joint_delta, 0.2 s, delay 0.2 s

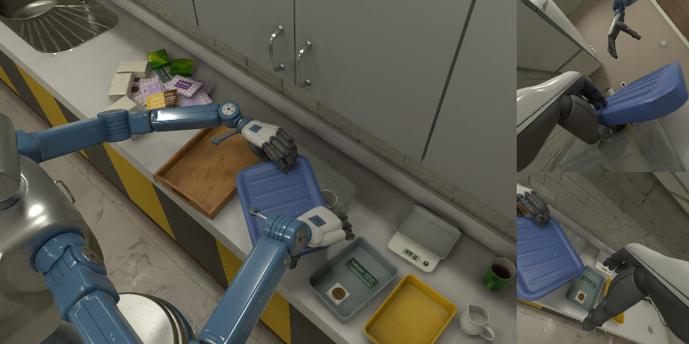R joints 24 108 -16 114 96 -56 22, 598 -582 376, 0 0 -100, 100 0 0, 136, tips 21 -15 175, 30 148 177, 6 149 178, -18 150 173, -40 147 146. L joints 59 12 -61 66 131 -44 -78, 805 -227 181, 4 -74 -67, -4 67 -74, 54, tips 21 -27 177, 30 -100 178, 6 -105 178, -18 -101 173, -39 -103 155. Torso joints 449. Camera 114 -1012 1612, 35 47 -81, 74 -67 -7

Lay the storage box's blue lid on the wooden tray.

R500500501500500500500500 L482496523499511493472454t503463490i499518495m500510497r501505499l500503500
